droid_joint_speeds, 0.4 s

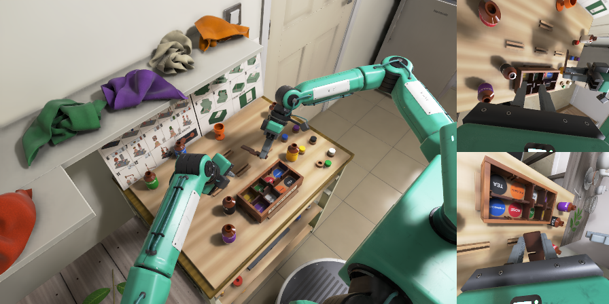R joints 93 39 -94 102 -62 58 32, 555 -33 144, -13 61 -78, -35 71 61, 35. L joints 102 55 -95 113 114 -63 55, 539 155 201, 5 -53 -85, -1 -85 53, 26. Torso joints 554. Base. Camera 163 466 953, 47 -40 -79, -68 -74 -3

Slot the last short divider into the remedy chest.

[0.19, 0.04, -0.16, 0.47, -0.30, -0.59, 1.27, 0.77, -0.23, -0.30, 0.16, -0.19, 0.23, 0.34, -0.04, 0.76, 0.001, 0.000, 0.000, 0.000]
